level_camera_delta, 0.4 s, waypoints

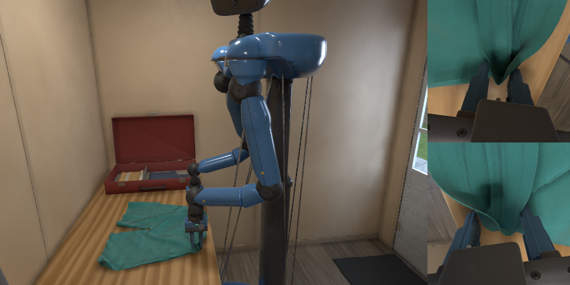R -114 756 1377, 0 100 0, -99 0 -11, 51. L -88 751 1052, 0 100 0, 99 0 11, 26. Base. Camera 785, -1 27 96, 100 2 0

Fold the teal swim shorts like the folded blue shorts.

R500501500500500500490 L500499500500500500474 B500500500
